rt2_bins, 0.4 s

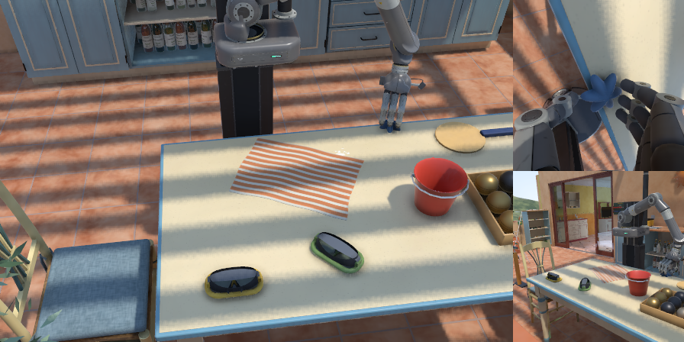R 202 533 25, 35 -15 -92, 85 -35 38, 71, tips 0 -48 176, 30 46 178, 0 46 178, -30 45 178. Camera 1703 -139 1203, -73 7 -68, 12 99 -2

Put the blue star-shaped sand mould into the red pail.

0 133 128 124 106 76 130 136 128 128 128 128 128 128 128 128 128 128 128 128
